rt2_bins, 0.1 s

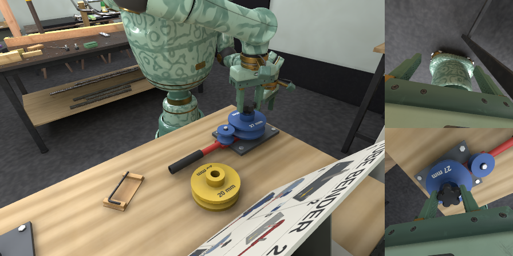R 461 -141 927, -1 0 -100, -50 -87 1, 45. L 395 114 754, 0 0 -100, 0 -100 0, 110. Base. Camera 739 -648 1252, -58 57 -58, 73 68 -6

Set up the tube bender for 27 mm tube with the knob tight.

0 128 128 128 128 128 89 242 128 128 128 128 128 128 0 128 128 128
